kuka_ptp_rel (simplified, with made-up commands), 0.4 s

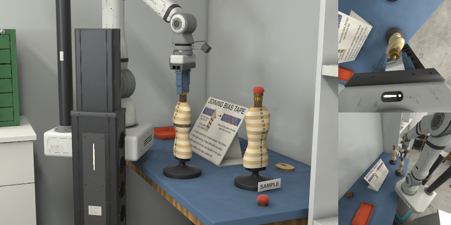R joints 117 -7 132 0 56 167, -81 -279 297, 0 0 -100, -97 25 0, 42. Torso joints 486. Base. Camera -1707 -551 495, 97 19 -17, 19 -98 1

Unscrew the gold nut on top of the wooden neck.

PTP_REL {A1 0.02, A2 0.03, A3 0.03, A4 0.01, A5 -0.05, A6 -0.02}
GRIP(2.1)
